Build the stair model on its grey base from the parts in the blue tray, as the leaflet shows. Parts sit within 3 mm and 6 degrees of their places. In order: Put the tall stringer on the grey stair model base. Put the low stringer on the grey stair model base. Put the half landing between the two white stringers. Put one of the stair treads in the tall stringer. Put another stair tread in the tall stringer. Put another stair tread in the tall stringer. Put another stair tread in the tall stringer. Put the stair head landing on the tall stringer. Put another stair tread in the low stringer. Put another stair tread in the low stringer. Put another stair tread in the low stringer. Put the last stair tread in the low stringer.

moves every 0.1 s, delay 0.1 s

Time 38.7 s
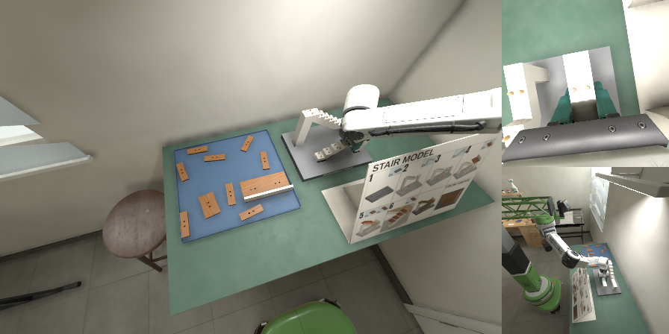C560 R598634352539591511528500404034e619532289 E483560

R502502502500500500500
hold
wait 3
R500501499
R500502499
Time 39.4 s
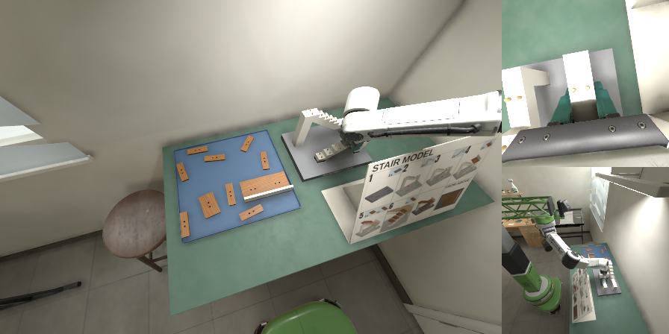C560 R599635353539591511529500404034e619534289 E483560

R500504499
R500504500
R500504500
R500504500
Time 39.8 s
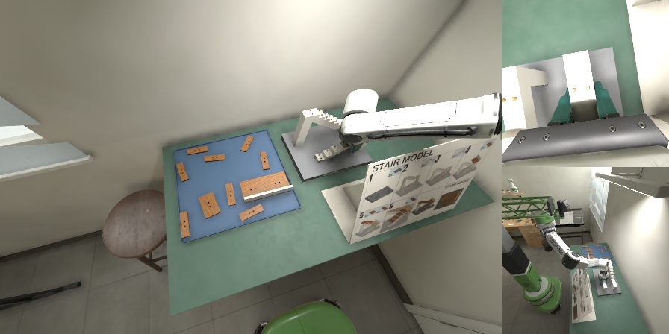C560 R599637353539591511528500404034e619535289 E483560

R500504500
R500504500e501509498
Re502509497
R500499500e500500500
